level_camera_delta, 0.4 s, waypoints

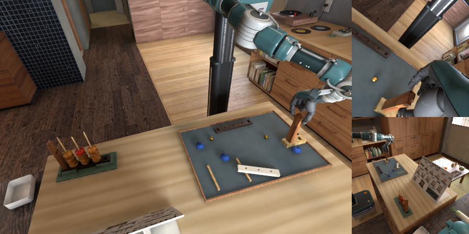R 425 488 560, 1 100 -1, -24 1 97, 26, tips 15 19 125, 15 75 126, 6 44 74, -10 40 66, -21 39 60. Base. Camera 1444, -4 64 77, 100 6 0

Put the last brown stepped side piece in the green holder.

R501499500500500500492t500506500i500494500m500500500r500500499l499500499
